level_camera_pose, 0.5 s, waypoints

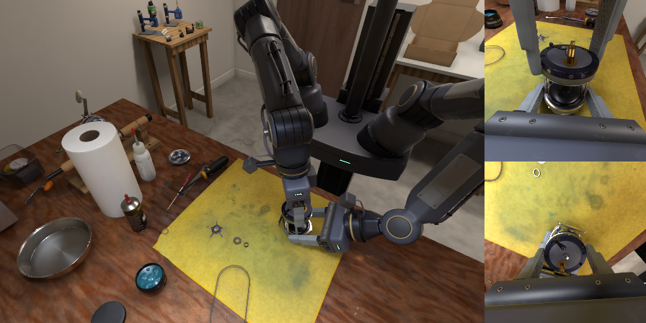R 123 510 378, 17 98 -8, -3 9 100, 69. L 138 573 372, -79 51 34, 40 2 92, 69. Base. Camera 594, 0 69 73, 100 0 0
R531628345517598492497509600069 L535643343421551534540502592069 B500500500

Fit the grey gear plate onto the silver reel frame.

R531629344517598492497509600060 L534643343421551533540502592059
